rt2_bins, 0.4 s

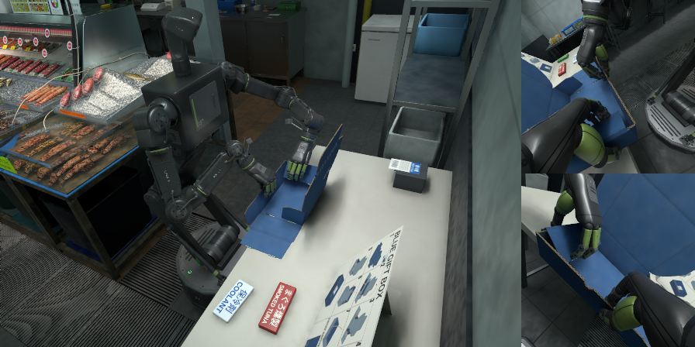R 359 -37 55, 1 2 -100, 98 20 1, 0, tips 15 37 124, 19 50 125, 5 48 125, -12 47 122, -27 49 109. L 402 131 53, -16 6 -98, 0 100 6, 55, tips 15 -19 124, 22 -87 125, 5 -91 122, -12 -90 121, -27 -83 109. Base. Camera 849 -871 870, -42 68 -60, 88 48 -7

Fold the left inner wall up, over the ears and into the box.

0 128 128 128 128 128 128 255 128 128 128 128 128 128 128 128 128 128 128 128 128 128 128 128 131 129 128 128 128 148 128 128 128 128 128 128 128 128 128 128 128 128 128 128 128 128 128 128
